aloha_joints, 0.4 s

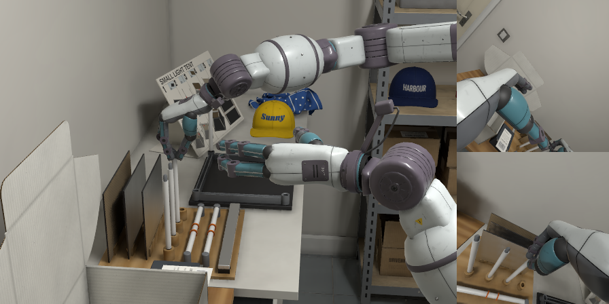R joints 75 60 -68 92 41 -60 57, 813 -439 1019, 12 -4 -99, 95 -29 12, 0, tips 21 48 153, 34 66 155, 9 67 155. L joints 27 21 -3 133 40 -58 87, 633 106 1259, 38 -92 -9, -92 -39 6, 119, tips 21 13 152, 30 -130 154, 6 -130 154. Torso joints 546. Base. Camera 723 1174 1685, -3 -92 -38, -100 3 -1
[0.464, 0.370, -0.050, 2.329, 0.691, -1.020, 1.521, 1.00, 0.021, 0.013, 0.152, 0.030, -0.130, 0.154, 0.006, -0.130, 0.154, 1.308, 1.040, -1.194, 1.603, 0.709, -1.051, 0.997, 0.00, 0.021, 0.048, 0.153, 0.034, 0.066, 0.155, 0.009, 0.067, 0.155, 0.546, 0.000, 0.000, 0.000]

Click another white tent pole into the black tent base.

[0.462, 0.370, -0.049, 2.330, 0.692, -1.019, 1.521, 1.00, 0.021, 0.013, 0.152, 0.030, -0.130, 0.154, 0.006, -0.130, 0.154, 1.352, 1.055, -1.169, 1.626, 0.756, -1.105, 0.958, 0.00, 0.021, 0.054, 0.151, 0.033, 0.063, 0.154, 0.009, 0.064, 0.153, 0.546, 0.000, 0.000, 0.000]
